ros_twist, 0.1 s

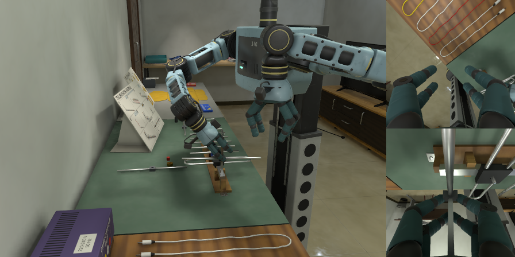R 270 120 135, -62 17 -76, -27 -96 1, 17, tips 18 -17 130, 19 16 131, -19 5 127, -19 -5 127. L 294 409 313, -2 1 -100, 56 -83 -1, 50, tips 19 33 131, 19 -33 131, -19 -33 131, -19 33 131. Base. Camera 734 1026 579, -34 -88 -33, -93 36 -1

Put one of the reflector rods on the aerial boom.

right_twist: {linear: {x: 0.004, y: -0.001, z: -0.097}, angular: {x: 0.00, y: 0.00, z: 0.00}}
right_gripper: {position: 0.002}
right_thumb: {thumb_x: 0.000, thumb_y: 0.000, thumb_z: 0.000}
right_index: {index_x: 0.000, index_y: 0.000, index_z: 0.000}
right_middle: {middle_x: 0.000, middle_y: 0.000, middle_z: 0.000}
right_ring: {ring_x: 0.000, ring_y: 0.000, ring_z: 0.000}
left_twist: {linear: {x: 0.000, y: 0.000, z: 0.000}, angular: {x: 0.00, y: 0.00, z: 0.00}}
left_gripper: {position: 0.050}
left_thumb: {thumb_x: 0.000, thumb_y: 0.000, thumb_z: 0.000}
left_index: {index_x: 0.000, index_y: 0.000, index_z: 0.000}
left_middle: {middle_x: 0.000, middle_y: 0.000, middle_z: 0.000}
left_ring: {ring_x: 0.000, ring_y: 0.000, ring_z: 0.000}
cmd_vel: {linear: {x: 0.000, y: 0.000}, angular: {z: 0.00}}
